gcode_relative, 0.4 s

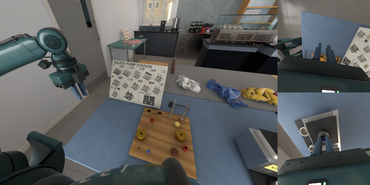R 426 -469 189, 1 -1 -100, 100 -4 1, 12. L 327 352 261, 0 0 -100, 100 -4 0, 17. Base. Camera 111 26 520, 74 24 -63, 30 -95 0

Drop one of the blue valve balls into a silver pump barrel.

T1 G91 G1 X0.1 Y-0.1 Z-0.7 A0.0 B0.0 C0.0 S27.2
